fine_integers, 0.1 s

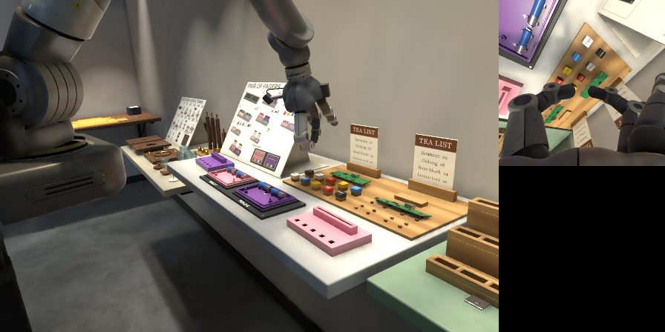R 628 -121 117, 24 -1 -97, 90 39 21, 21, tips 0 -23 158, 30 124 157, 0 21 160, -30 121 160. Base. Camera -45 -681 327, 61 74 -29, 76 -65 -7
62841,-12064,11724,16186,24413,1759,2052,0,-2324,15836,3034,12444,15708,0,2058,16045,-3034,12134,16000,0,0,0

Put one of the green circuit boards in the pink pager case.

66245,-14613,11550,13132,26727,2032,2013,0,-2288,15817,3034,12497,15742,0,2054,16043,-3034,12543,15596,21,0,0
